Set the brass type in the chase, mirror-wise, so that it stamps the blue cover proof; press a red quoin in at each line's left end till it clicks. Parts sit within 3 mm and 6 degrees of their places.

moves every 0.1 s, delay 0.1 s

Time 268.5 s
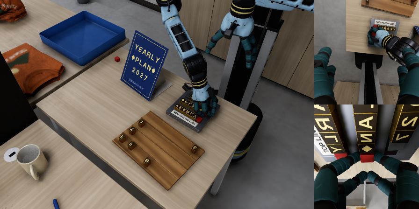C549 R549698413533591473563500577017t519484631i519518631m481508628r481494627e510621497 L553619406500600500415500553112t519566631i519434631m481434631r481566631e628581410

R501501501t500497500i500504500m500504501r500496501
Rt500495500i500505500m500507501r500493501
Rt500493500i500506500m500510502r500488502
Rt500493500i500506500m500509502r500489502
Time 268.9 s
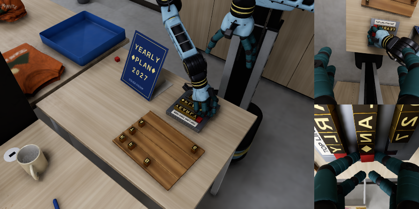C549 R549698413533591473563500577025t519481631i519522631m481514629r481488629e510621497 L554619406500600500415500553112t519566631i519434631m481434631r481566631e628581410

Rt500494500i500506500m500507502r500491502
Rm500505502r500494502
R500500500t500496501i500504500
Rt500499500i500498500m500499500r500501500
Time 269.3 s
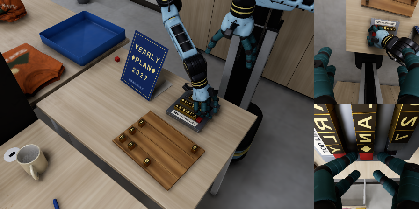C549 R549698414533591473563500577032t518478630i519526631m481521631r481479631e510621497 L554619406500600500415500553112t519566631i519434631m481434631r481566631e628581410

Rt500503500i500492499m500493498r500507498
R500499500t500507498i500485497m500487496r500513496
R500496501t500508498i500485496m500487496r500513496
R501492501t500506499i500491498m500494498r500506498
R501487501t500495502i500505502m500511503r500489503
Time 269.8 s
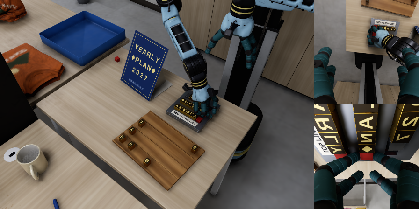C549 R549698413533591473563500577018t518482629i519517629m481510628r481490628e509620497 L553619406500600500415500553112t519566631i519434631m481434631r481566631e628581410

R502485501t500494503i500507503
R501488501t500494502i500507502
R501493501t500498500i500503501
hold
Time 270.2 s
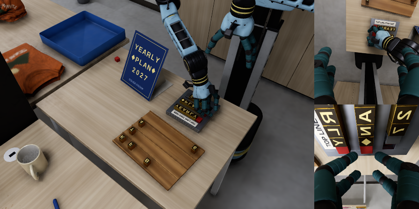C549 R549694413533591473564500577030t518477632i519523632m481521631r481479631e508619497 L554619406500600500415500553112t519566631i519434631m481434631r481566631e628581410

Rt500507499i500494499m500495500r500505500
Rt500505500m500495500r500505500
Rt500505500i500494500m500495500
Rt500505500i500495500m500495500r500505500
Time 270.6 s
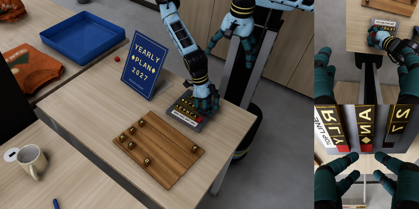C549 R549693413533591473563500577021t518482631i519519631m481518631r481482631e508619497 L553619406500600500415500553112t519566631i519434631m481434631r481566631e628581410

Rt500505500i500496500m500495500r500505500
Rt500505500i500495500m500495500
Rt500505500i500495500m500495500r500505500
Rt500505500i500495500m500495500r500505500
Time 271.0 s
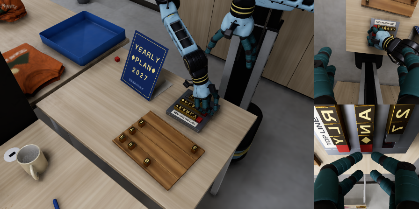C549 R549693413533591473563500577010t518487631i519514631m481513631r481487631e508619497 L553619406500600500415500553112t519566631i519434631m481434631r481566631e628581410

Rt500505500i500495500m500495500r500505500
Rt500505500i500495500m500495500r500505500
Rt500505500i500495500m500495500r500505500
Ri500495500r500504500
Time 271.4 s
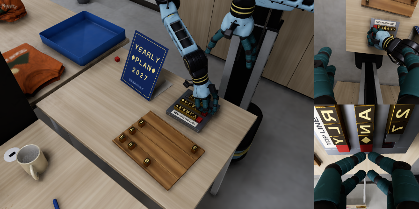C549 R549694413533591473563500577000t518493631i519508631m481507631r481492631e508619497 L553619406500600500415500553112t519566631i519434631m481434631r481566631e628581410

Rt500503499i500495498m500495498r500505498
Rt500504498i500493497m500493497r500506497
Rt500505498r500506497
hold
Rr500506498
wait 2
R500501501t500503499i500495498
R500503501m500494498r500505498
R501505501t500503498
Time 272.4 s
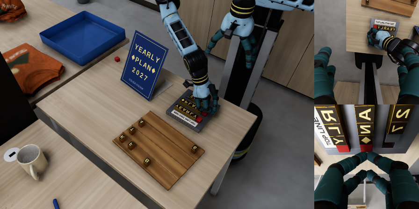C549 R549694413533591473563500577000t518495631i519507631m481506631r481494631e508619497 L553619406500600500415500553112t519566631i519434631m481434631r481566631e628581410

R501506501
R501507500t500503498m500495497
R500507500
R500507501t500506497i500491495m500491495r500509495
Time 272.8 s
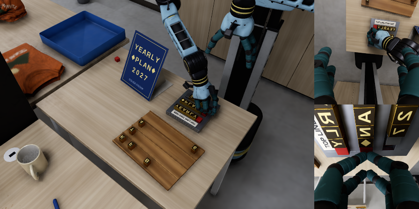C549 R550695413533591473563500577000t518494631i519507631m481506631r481494631e509620497 L554619406500600500415500553112t519566631i519434631m481434631r481566631e628581410

Rt500511494i500483491m500482490r500517490
R500505501t500515492i500478487m500477487r500522487
R499503501i500478488
R499501500
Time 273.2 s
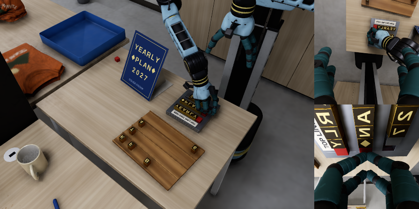C549 R550696414533591474563500577000t518496630i519506630m481505631r481495630e509620497 L554619406500600500415500553112t519566631i519434631m481434631r481566631e628581410

R499499500
R499496500
R500494501i500478488
hold
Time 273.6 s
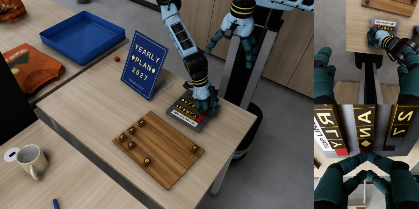C549 R549695413533591474563499577000t518496630i519506630m481505631r481495630e509620497 L553619406500600500415500553112t519566631i519434631m481434631r481566631e628581410

hold
hold
Ri500478488
hold
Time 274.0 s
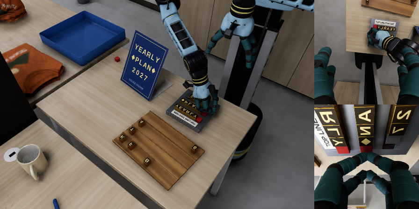C549 R549694413533591473563500577000t518496630i519506630m481505631r481495630e508619497 L554619406500600500415500553112t519566631i519434631m481434631r481566631e628581410

Rt500508497i500486494m500486494r500513494
R501496506500498500500t500505498i500490495m500490495r500510495
R502491516500497501500t500495500i500501498m500501498r500499498
R503488535500493501500t500485500i500513500m500514500r500486500
R504489559501489501500t500482500i500518500m500519500r500482500
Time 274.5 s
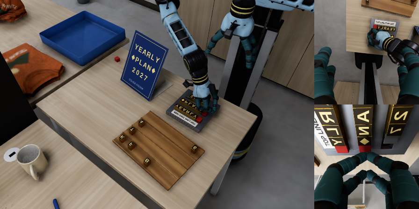C549 R550693416533591474562500579000t518493630i519507630m481506630r481493630e505618500 L554619406500600500415500553112t519566631i519434631m481434631r481566631e628581410

R503492577501485501500i500516501m500516501
R501495587501483501500i500509501r500491501
R498498588502481502500m500503500
R495500586502481502500t500500501
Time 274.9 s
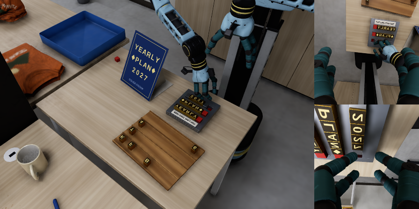C549 R550690440535591479549501587030t518477631i519523631m481523631r481477631e495615517 L553619406500600500415500553112t519566631i519434631m481434631r481566631e628581410

R491501582502480502500r500501500
R487500578502480501500i500499500r500501500
R482500574502480502500t500501500m500499500e489477550
R478500570502481502500r500501500
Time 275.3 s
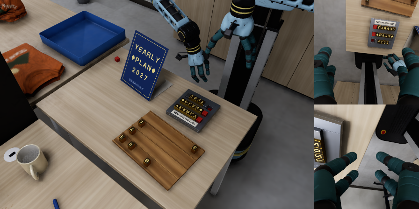C549 R546690466536593488529501596030t518477631i519523631m481523631r481477631e489609536 L553619406500600500415500553112t519566631i519434631m481434631r481566631e628581410

R474500565502481502500i500499500
R470500560502481502500
R465500556501481502500
R461501552501481502500
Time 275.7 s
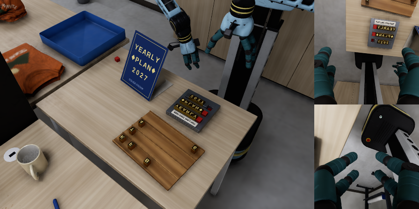C549 R537690487535594496508501600028t518477631i519522631m481522631r481478631e489601551 L553619406500600500415500553112t519566631i519434631m481434631r481566631e628581410

R456501547501481502500
R452500543501481503500
R448500538500481503500
R443500534500481503500
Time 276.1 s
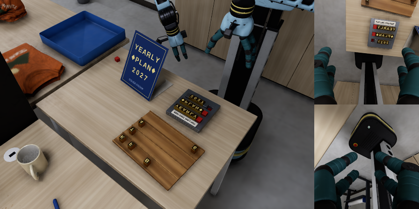C549 R520691504532595504484501599028t518477631i519522631m481522631r481478631e491594563 L553619406500600500415500553112t519566631i519434631m481434631r481566631e628581410

R439500529500481502500
R435500525500481502500
R431499520500481503500
R427499516500481503500
